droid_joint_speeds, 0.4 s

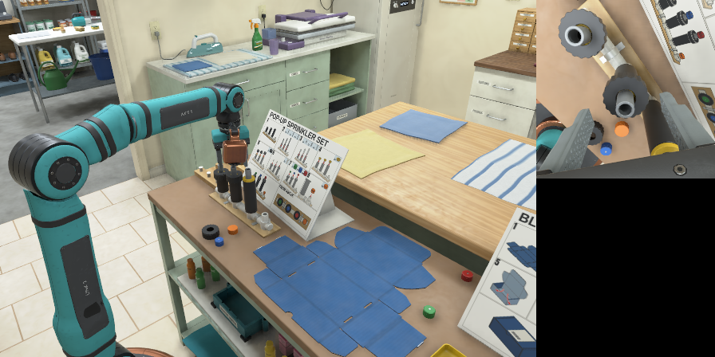R joints 6 -1 98 0 83 129, 646 -62 170, 0 0 -100, 70 -71 0, 70. Base. Camera -327 -784 793, 74 45 -49, 50 -87 -4

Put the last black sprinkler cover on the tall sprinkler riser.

[0.05, -0.31, 0.33, 0.00, -0.02, -1.14, 0.37, 0.000, 0.000, 0.000]
